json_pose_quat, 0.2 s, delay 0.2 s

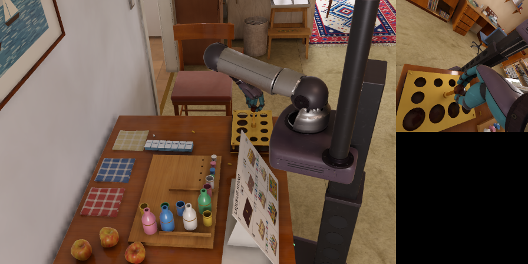R 343 -372 162, 0 0 -100, -97 23 0, 26, tips 15 26 124, 24 66 125, 6 67 125, -10 43 56, -22 42 51. Base. Camera -72 1106 1200, 34 -72 -61, -92 -38 -7
{"arm": {"position": [0.343, -0.372, 0.162], "rotation": [0.001, 0.621, -0.784, -0.001], "gripper": 0.026, "thumb": [0.015, 0.026, 0.124], "index": [0.024, 0.066, 0.125], "middle": [0.006, 0.067, 0.125], "ring": [-0.010, 0.043, 0.056], "little": [-0.022, 0.042, 0.051]}, "base": [0.000, 0.000, 0.000]}

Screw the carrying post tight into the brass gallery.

{"arm": {"position": [0.344, -0.370, 0.162], "rotation": [0.001, 0.878, -0.478, 0.003], "gripper": 0.037, "thumb": [0.015, 0.020, 0.124], "index": [0.024, 0.072, 0.125], "middle": [0.006, 0.074, 0.125], "ring": [-0.010, 0.040, 0.062], "little": [-0.022, 0.040, 0.057]}}
